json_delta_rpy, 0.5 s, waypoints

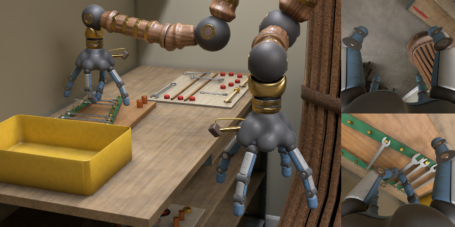R 534 -575 87, 3 -3 -100, 75 67 0, 5, tips 0 -12 178, 116 0 176, 0 13 178, -116 0 177. L 477 328 105, 0 0 -100, 44 -90 0, 195, tips 0 110 179, 110 0 179, 0 -110 179, -110 0 179. Base. Camera 1157 1236 653, -43 -85 -32, -89 46 -2

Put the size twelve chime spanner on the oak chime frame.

{"right": {"position": {"x": 12.4, "y": 1.8, "z": -13.0}, "rotation": {"roll": -0.1, "pitch": -0.2, "yaw": 3.2}, "grip": 0.00, "thumb": {"thumb_x": 0.0, "thumb_y": 14.6, "thumb_z": -9.2}, "index": {"index_x": -0.3, "index_y": 0.0, "index_z": 0.1}, "middle": {"middle_x": 0.0, "middle_y": -22.0, "middle_z": -14.2}, "ring": {"ring_x": -0.7, "ring_y": 0.0, "ring_z": -0.6}}, "left": {"position": {"x": 0.1, "y": 0.1, "z": -0.2}}, "base": {"forward": 0.0, "left": -0.1, "turn_left": 0.0}}
